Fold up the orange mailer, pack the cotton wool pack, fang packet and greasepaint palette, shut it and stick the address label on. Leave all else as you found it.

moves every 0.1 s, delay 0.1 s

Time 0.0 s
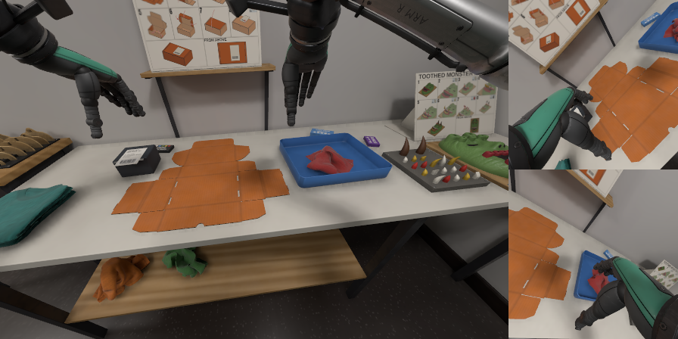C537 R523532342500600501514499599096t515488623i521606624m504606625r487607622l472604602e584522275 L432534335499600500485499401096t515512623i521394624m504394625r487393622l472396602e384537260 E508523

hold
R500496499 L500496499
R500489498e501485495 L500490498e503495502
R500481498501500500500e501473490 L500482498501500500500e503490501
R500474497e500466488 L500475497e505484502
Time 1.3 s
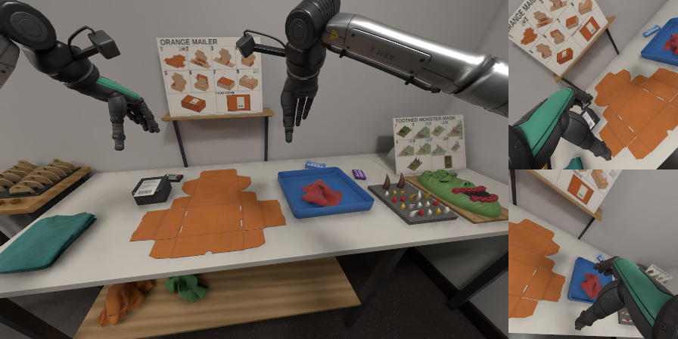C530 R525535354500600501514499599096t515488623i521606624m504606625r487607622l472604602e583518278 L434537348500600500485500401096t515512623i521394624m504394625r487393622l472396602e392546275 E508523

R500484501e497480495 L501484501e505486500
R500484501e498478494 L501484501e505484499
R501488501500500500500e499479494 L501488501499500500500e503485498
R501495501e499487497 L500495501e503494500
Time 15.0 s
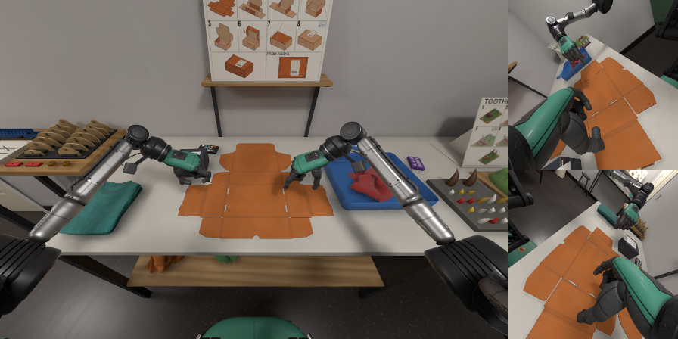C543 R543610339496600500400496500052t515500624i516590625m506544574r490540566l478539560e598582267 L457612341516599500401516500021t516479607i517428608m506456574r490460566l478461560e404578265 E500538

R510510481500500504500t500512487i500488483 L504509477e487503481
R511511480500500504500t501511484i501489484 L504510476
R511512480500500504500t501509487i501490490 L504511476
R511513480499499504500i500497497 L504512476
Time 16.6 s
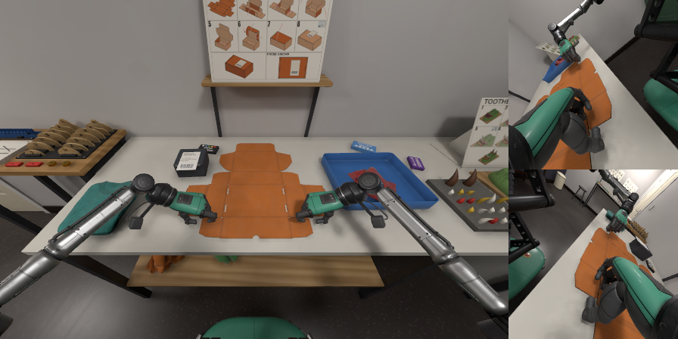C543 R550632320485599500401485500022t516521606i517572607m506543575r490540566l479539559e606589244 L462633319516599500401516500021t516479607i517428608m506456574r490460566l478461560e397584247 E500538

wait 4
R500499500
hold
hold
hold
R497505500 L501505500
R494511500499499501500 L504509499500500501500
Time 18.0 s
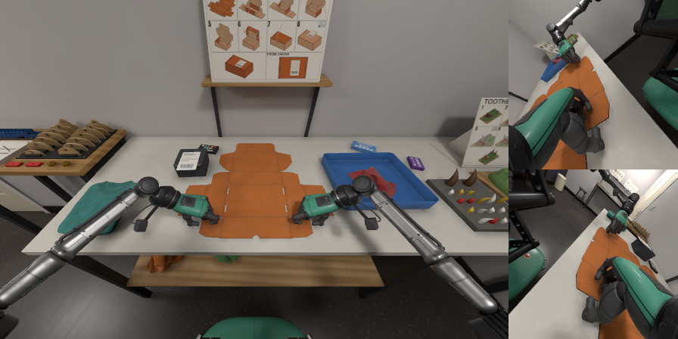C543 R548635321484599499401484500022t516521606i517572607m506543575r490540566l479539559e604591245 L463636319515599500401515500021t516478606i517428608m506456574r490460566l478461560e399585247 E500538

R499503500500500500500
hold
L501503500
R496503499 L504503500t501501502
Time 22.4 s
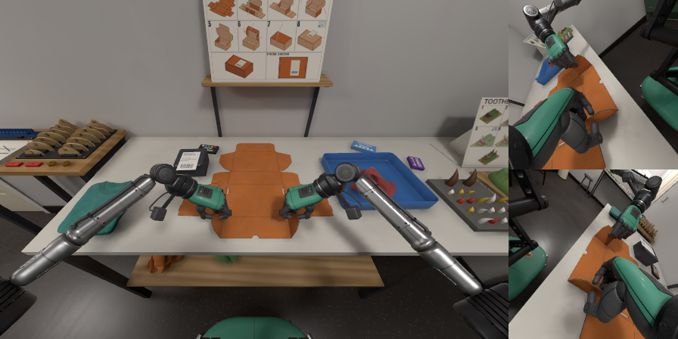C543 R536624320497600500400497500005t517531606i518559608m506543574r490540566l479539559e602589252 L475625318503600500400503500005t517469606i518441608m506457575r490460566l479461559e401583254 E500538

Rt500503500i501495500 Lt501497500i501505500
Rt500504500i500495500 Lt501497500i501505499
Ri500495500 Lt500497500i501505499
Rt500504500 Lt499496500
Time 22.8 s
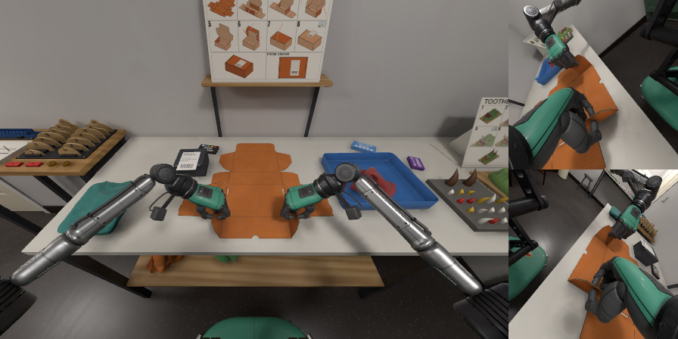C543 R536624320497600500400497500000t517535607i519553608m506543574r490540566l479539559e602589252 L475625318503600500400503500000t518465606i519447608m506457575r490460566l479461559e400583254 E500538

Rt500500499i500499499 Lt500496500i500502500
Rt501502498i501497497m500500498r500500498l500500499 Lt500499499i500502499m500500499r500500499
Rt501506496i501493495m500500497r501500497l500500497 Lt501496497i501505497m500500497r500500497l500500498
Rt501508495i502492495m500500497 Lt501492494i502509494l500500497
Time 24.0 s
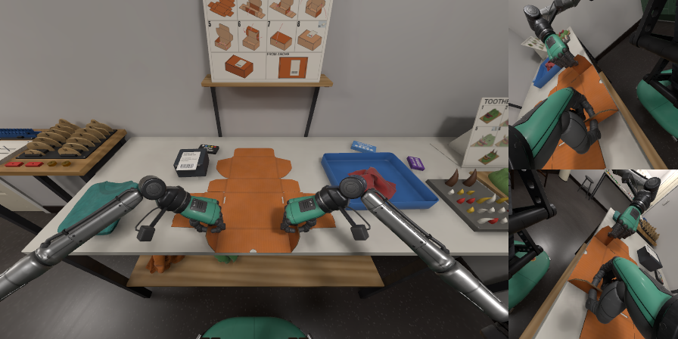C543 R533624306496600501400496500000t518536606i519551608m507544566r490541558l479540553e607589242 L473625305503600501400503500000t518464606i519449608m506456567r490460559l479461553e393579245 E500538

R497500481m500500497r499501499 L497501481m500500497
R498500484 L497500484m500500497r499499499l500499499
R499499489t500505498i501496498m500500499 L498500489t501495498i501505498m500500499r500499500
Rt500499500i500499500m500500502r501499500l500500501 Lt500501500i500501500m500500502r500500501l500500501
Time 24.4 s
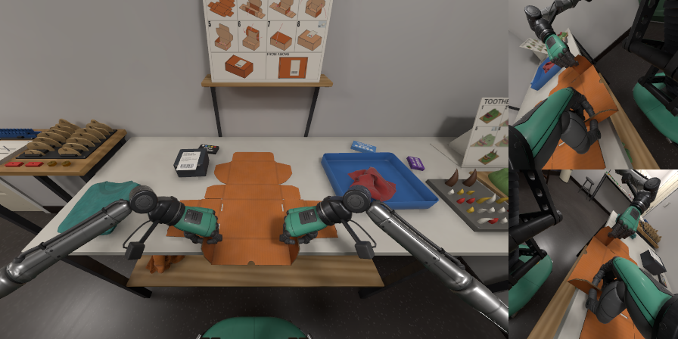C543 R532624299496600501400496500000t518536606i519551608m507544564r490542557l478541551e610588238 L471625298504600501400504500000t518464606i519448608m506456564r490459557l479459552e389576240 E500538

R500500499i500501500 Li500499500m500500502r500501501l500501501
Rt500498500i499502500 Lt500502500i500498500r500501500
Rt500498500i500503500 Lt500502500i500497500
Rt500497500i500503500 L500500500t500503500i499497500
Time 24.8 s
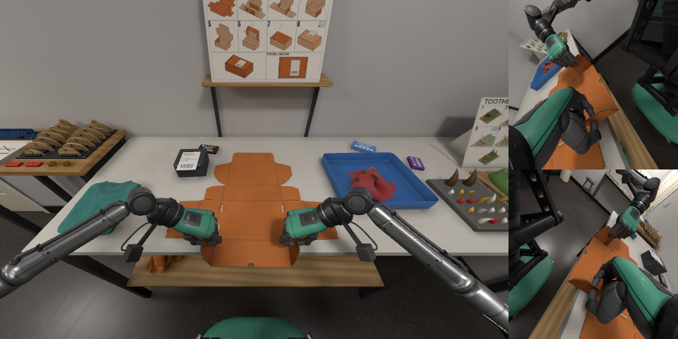C543 R532624299496600500400496500000t518534607i519553608m507544566r491541557l478541552e610588237 L471625298503600500400503500000t517466607i519447608m506456566r490460558l478460553e389576240 E500538

Rt500492500i499511500m500500502r500499502l501499502 Lt500507501i499489500m500501503r500500502l501500502
Rt499492501i498512500m500501504r499501505l501498503 Lt499507500i498488500m500501505r500499505l500500503
Rt500496500m500500506r499500505l500499502 Lt500504500m500500505
Rt500501500m500499505r500499504l500500502 Lt500500499m500500505r500501503l500500502
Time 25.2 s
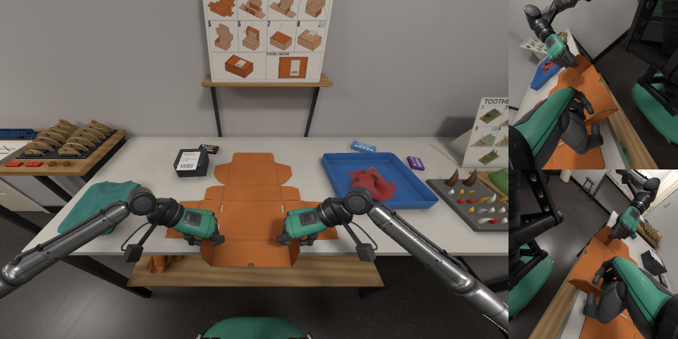C543 R532624299496600500400496500014t517526607i517565608m507545570r490541561l479539555e610588237 L471625298503600500400503500013t517474607i517435608m506457570r490459562l478460555e389576240 E500538

Rm500499504r500499503l500500502 Lm500500504r500501503l500500502
Lr500501503
R500492501t499495500i499505499r500500502l500500502 L500493500t499505500i499495499l500500502
R501479501t499493500i499507499l500500502 L500480501t499507501i499494500
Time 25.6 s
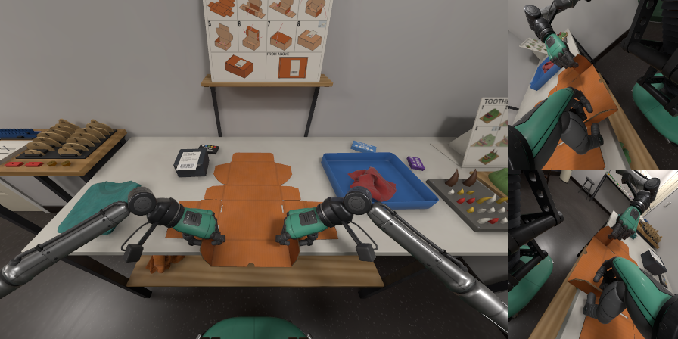C543 R532623299496600500400496500014t517527607i517567608m507544574r490539564l478539557e610587238 L471624298503600500400503500014t517473606i517432608m506457574r490460565l478461557e389576240 E500538

R505472510500500501500r500501501 L496471510500500498500t499505500r500499501l501500502
R511474527500500503500r500501501l500500502 L489472526500500496500t500502500i500498500
R516481542500500505500 L483480540500500495500
R519490552500500507500 L481489550500500494500
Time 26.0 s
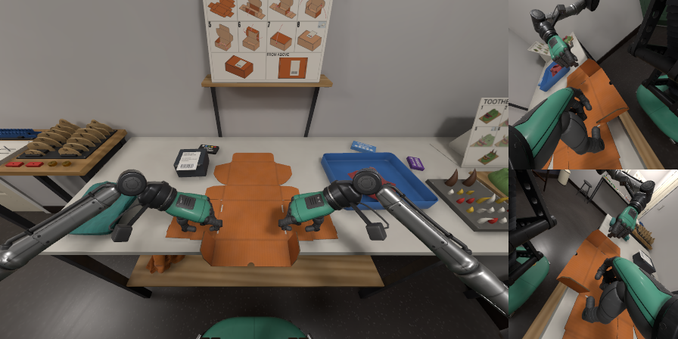C543 R536612310492600501400492500022t517521607i517573607m507544574r490540566l478539559e609586245 L467613308508600501400508500021t517479606i517428608m506457574r490460566l479461559e390575245 E500538

R520498556500500506500 L481498555500500494500
R518505557500500504500l501500500 L482505555500500495500
R514512556500500503500 L485511554500500497500
R511518555 L489518554
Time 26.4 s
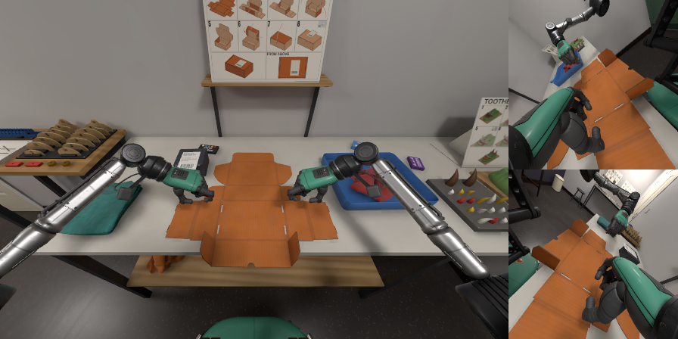C543 R543614333484599499401484500023t516521607i517573607m507544574r490540566l479539560e601585260 L460615331516599500401516500021t517479606i517428608m506457574r490459566l479461559e399579258 E500538

R508525548 L493526547501500500500
R505533536 L496533535
R503535522502501499500 L498534521
R501530511 L500531510
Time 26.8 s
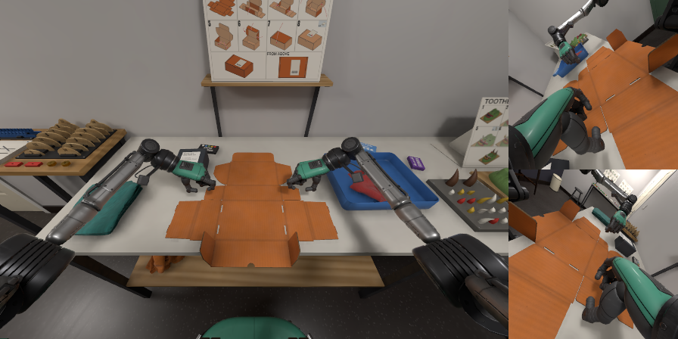C543 R546626349483598499401483500023t516521607i517573607m507544574r490540566l479539560e591583271 L458627347517599500401517501021t517479606i517428608m506457574r490459566l479461559e411580270 E500538

R500521504 L500521503
R500510501 L500509501
L500502500
R500500499500500499500
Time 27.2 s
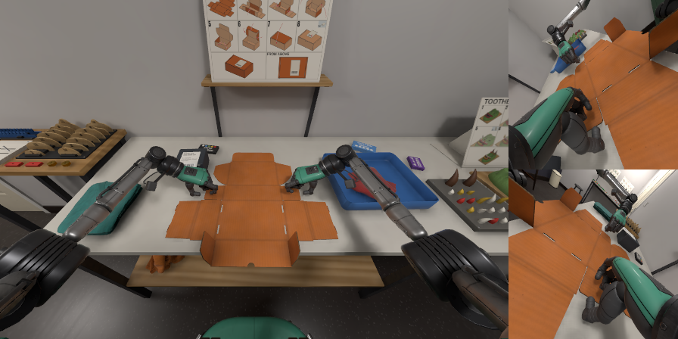C543 R546632351483599500401483500023t516521607i517573607m507544574r490540566l479539560e589583272 L458633348516599501401516500021t517479606i517428608m506457574r490459566l479461559e413581271 E500538

hold
hold
R499506499 L502505500499500500500
R497511498500501500500 L505510500
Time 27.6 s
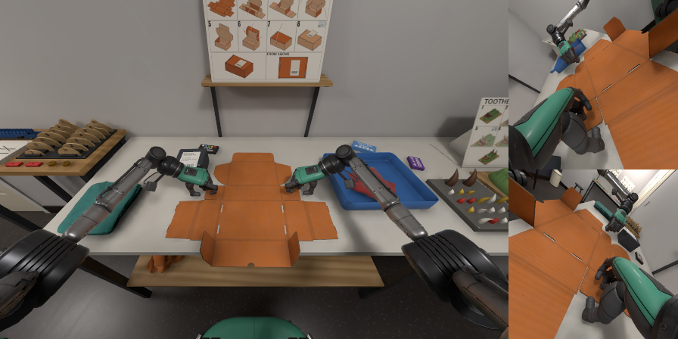C543 R546633350484599500401484500023t516521607i517573607m507544574r490540566l479539560e589583272 L458634348516599500401516500021t517479606i517428608m506457574r490459566l479461559e414581271 E500538

R496511498 L506510500
R495507499 L506507500
R493504499 L506504500
R492503499 L507503500
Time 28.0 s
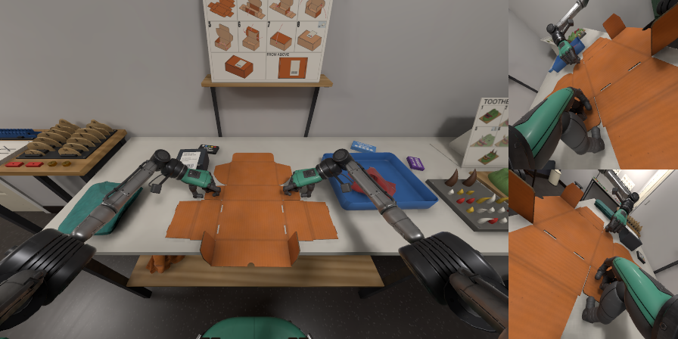C543 R544635350484599501401484501022t516521606i517573607m507544574r490540566l479539560e588585272 L461636349515599500401515500021t516478606i517428608m506457574r490459566l479461559e416582272 E500538

R494497500499500500500 L506497500t500501501
R495490500t501501500 L506490500
R494482500500500502500 L506482500
R492476499500500503500 L509476500500501497500t500497499e495494502
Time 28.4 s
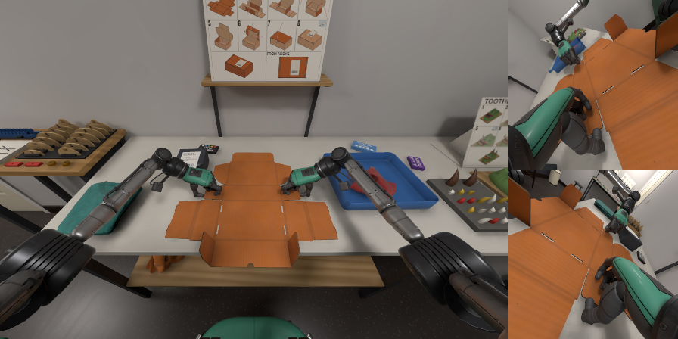C543 R542631350484599500401484501025t517518608i517573607m507544574r490540566l479539560e588584271 L462633348515599500401515500024t517482608i517428608m506457574r490459566l479461559e415581271 E500538

R486473499500499505500t500504498 L514474499500501495500
R481474500500499507500t500505498 L519475499500500493500t500496498
R475479500500500510500 L524479499500500489500t500495498
R472485500500500513500t499505499 L529485499499501486500t500495498
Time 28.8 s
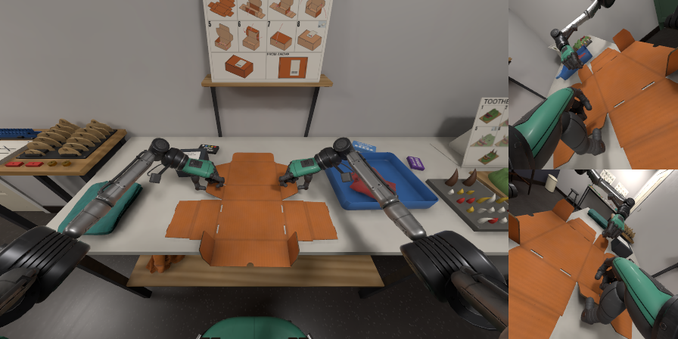C543 R536620350475597501403475501024t517520606i517573607m507544574r490540566l479539560e588584273 L468621349525597501403525500023t517481606i517428608m506457574r490459566l479461559e414580272 E500538

R469493500499499514500 L532492499499501486500t500495499
R467499501499499513500 L534500500499500487500t500497500
R467507501499500512500 L533508501499500489500
R469513500500500510500t500497502 L530513500499500490500t501503502
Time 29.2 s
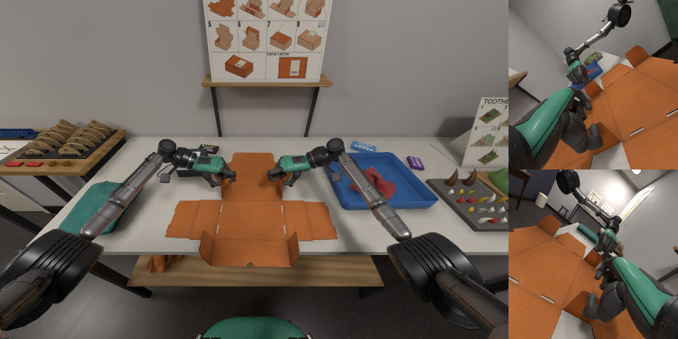C543 R522618350458591500409458500019t516525605i517573607m507544574r490540566l479539560e581587272 L482619348542591499409542501018t516475605i517428608m506457574r490459566l479461559e420584272 E500538

R475516500500500509500t500498502 L525516500500500490500t501503502
R482520500500500508500t500498501 L518521499501500492500t500503502
R489522500500501506500t500497501 L512522499500500495500
R495518500501501502500 L506518500t500502501
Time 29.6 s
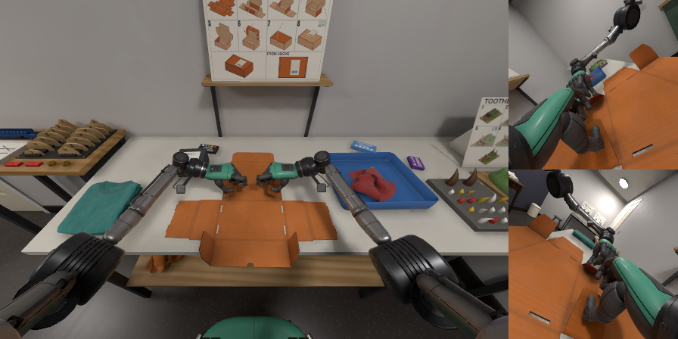C543 R513626350448585500415448501021t516523606i517573607m507544574r490540566l479539560e574589273 L491627348552586499414552501021t517478607i517428608m506457574r490459566l479461559e428587273 E500538

R503496500501500494500 L497496500500500506500
R512474499500500486500 L487474499501500513500t500502500
R525464494500500483500t501498500 L474464496501499517500
R537468489500500483500t501500500 L463467491500500518500t500500499e464481496
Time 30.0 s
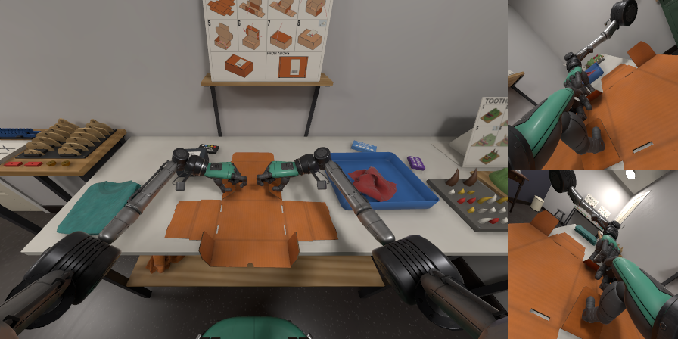C543 R519619349463593501407462501023t516521607i517573607m507544574r490540566l479539560e580588272 L485620347538593500407538500022t517480607i517428608m506457574r490459566l479461559e421585272 E500538

R545475484500500486500 L454474486500500514500
R548483479499499491500t500501500e537492484 L451483481499500509500
R548492473499499494500 L451492475499500506500
R547497469499500495500 L452497471499501505500
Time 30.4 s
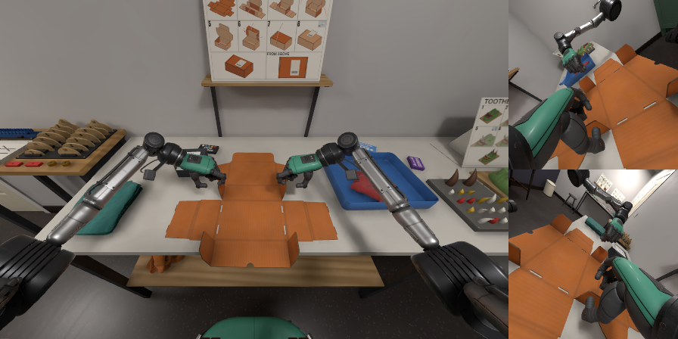C543 R540612341478597501403478501023t517521607i517573607m507544574r490540566l479539560e596585265 L465613340522598500402522500022t517479606i517428608m506457574r490459566l479461559e405579265 E500538

R544504464499500496500 L455505467500501504500
R542510462499499497500 L458510464500500503500
R540515461499499498500 L459515462499500502500
R538518464499500498500 L461518465499500502500
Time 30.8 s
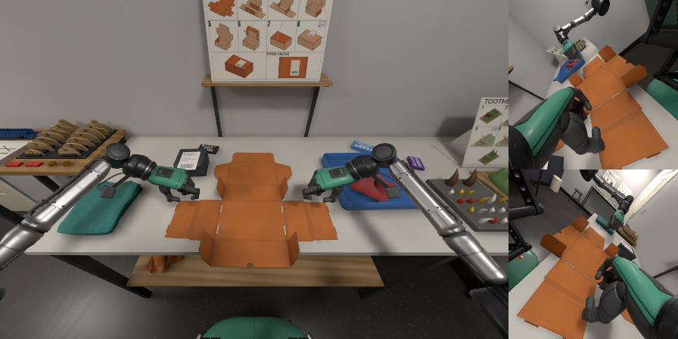C543 R558615325483599501401483501022t517521607i517573607m507544574r490540566l479539560e610584248 L446617325517599500401517500022t517479606i517428608m506457574r490459566l479461559e392575249 E500538

R530527474 L470527474
R521534485 L480534485
R512534494 L488533494e501504496
R507526499 L494526500
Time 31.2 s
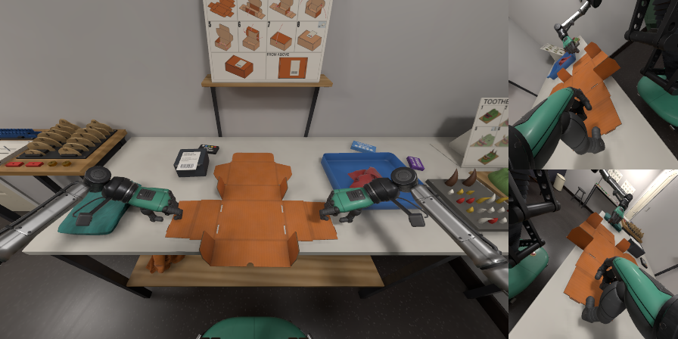C543 R568628317484599500401484501022t517521607i517573607m507544574r490540566l479539560e613584239 L436629317516599500401516500022t517479606i517428608m506457574r490459566l479461559e388574241 E500538

R503515500 L497515501500500501500
hold
hold
hold
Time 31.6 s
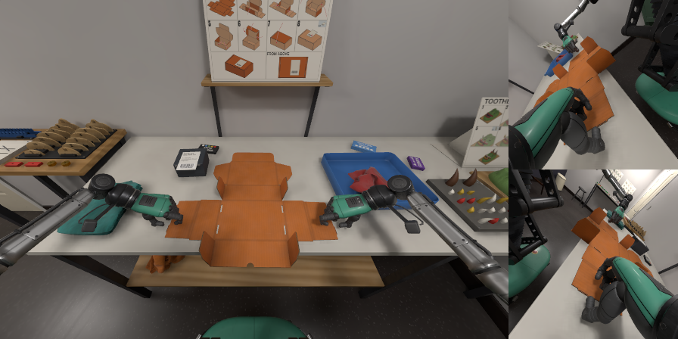C543 R569632317484599500401484501022t517521607i517573607m507544574r490540566l479539560e612585239 L435633317516599500401516500022t517479606i517428608m506457574r490459566l479461559e389575241 E500538

R499505497500500499500 L501505497500501500500
R498510494 L501511495
R496510494 L503511496
R495507498 L505507499
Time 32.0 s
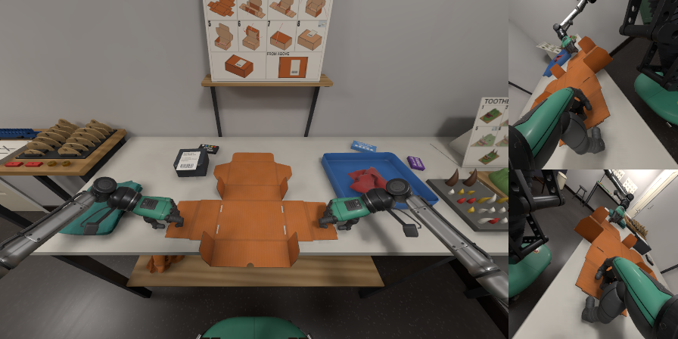C543 R568635315485599500401485501022t517521607i517573607m507544574r490540566l479539560e612585237 L436636316516599500401516501022t517479606i517428608m506457574r490459566l479461559e389576240 E500538

R494503500 L507504500t500500501
R493501500 L508502500
R494495500 L507497500
R494489500t500501500 L506490499
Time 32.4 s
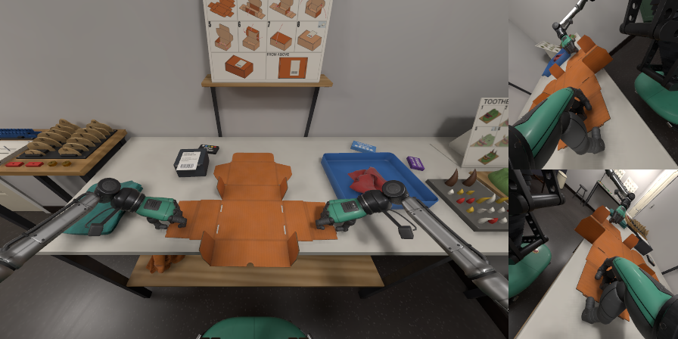C543 R566634315486599500401486501025t517519607i517573607m507544574r490540566l479539560e612586237 L438636316515599500401515501023t517480607i517428608m506457574r490459566l479461559e390577241 E500538

R493482500500499502500t499503499 L507482499500501498500
R491477500501499503500t499504498 L510477499500501497500t499497499
R486474500500500507500t499506497 L515475499500500493500t499495498
R481475500500500510500 L520475499499500490500t499494497
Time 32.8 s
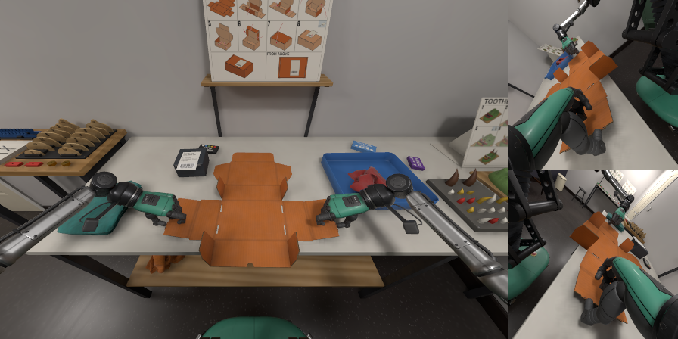C543 R563625316481598501402481501027t517517608i517573607m507544574r490540566l479539560e613585238 L440627316519598500402519501027t517484609i517428608m506457574r490459566l479461559e388575240 E500538

R474481500500500509500t499508497 L526480499499500491500t499492496
R469488500 L532488499499501494500t499491497
R464496500499499501500t499507498 L537496499499501498500t499492498
R466502501498499499500 L536503500499501501500t500495499
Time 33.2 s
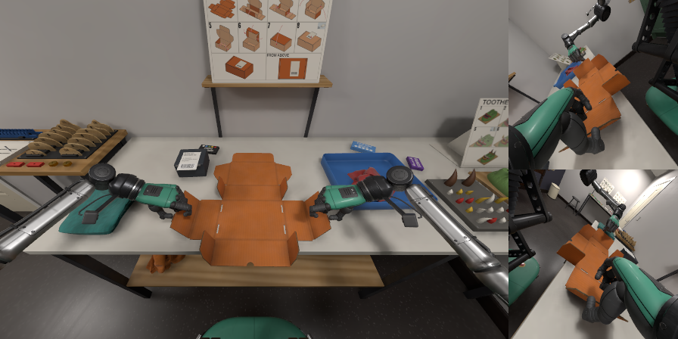C543 R552617317475597502403475500019t515525604i517573607m507544574r490540566l479539560e611586241 L451618317525597501403525501018t515476604i517428608m506457574r490459566l479461559e389576243 E500538

R483502502t501501501 L518503501
R504498501499500502500t501497502 L497500501499500498500t501504502
R523498500500500506500t500495503 L477499500499500494500t501506503
R535501500500500509500t500496503i500498500 L465502500500500491500t500504504e494494490
